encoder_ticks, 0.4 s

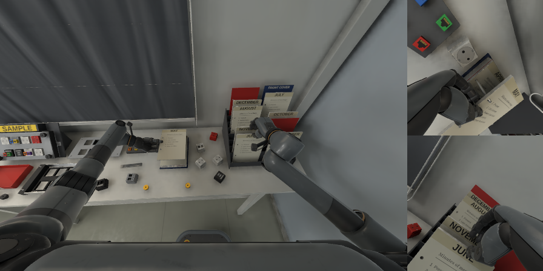R joints -4 51 -25 128 -4 -50 56, 548 -236 243, 43 2 -90, 90 4 43, 15, tips 16 31 123, 25 63 124, 6 62 124, -14 63 121. L joints 32 36 -17 47 101 -82 75, 594 244 92, 4 -100 7, -7 7 100, 0, tips 16 -39 124, 24 -55 124, 6 -54 124, -13 -54 121. Torso joints 722. Base. Head 0 50. Camera 127 0 721, 64 0 -77, 0 -100 0
2007,2633,1768,3502,2002,1476,2688,15,16,31,123,25,63,124,6,62,124,-14,63,121,2409,2452,1851,2586,3196,1111,2900,0,16,-39,124,24,-55,124,6,-54,124,-13,-54,121,722,0,0,2048,2047,2622

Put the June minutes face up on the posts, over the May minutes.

1993,2613,1753,3474,1975,1499,2689,15,16,31,123,25,63,124,6,62,124,-14,62,121,2397,2463,1823,2636,3153,1146,2942,0,16,-38,124,24,-56,124,6,-55,124,-13,-55,121,722,0,0,2048,2046,2622
